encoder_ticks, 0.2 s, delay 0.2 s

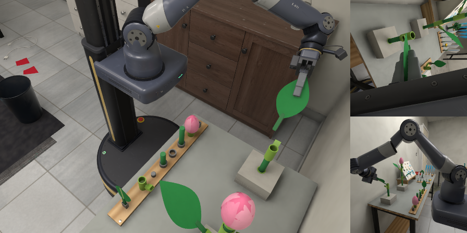R joints -30 55 60 -53 88 38, 604 107 296, 21 -80 -56, 0 -58 82, 3. Torso joints 544. Base. Camera 641 -575 850, -38 52 -77, 79 61 2
1710,2674,2732,1445,3044,2476,3,544,0,0,2048

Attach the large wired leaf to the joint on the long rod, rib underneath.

1715,2710,2684,1439,3050,2465,0,544,0,0,2048
